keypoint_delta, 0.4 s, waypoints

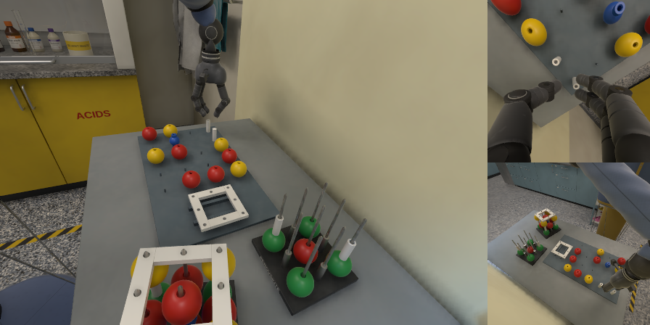R -94 358 810, 0 100 0, -96 0 28, 24, tips 0 -24 177, 15 22 178, -15 23 178. Base. Camera 471, 5 59 81, 100 -9 0

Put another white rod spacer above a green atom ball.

R490505523505500498497500503t500500500i500500500m500500500 B500500500
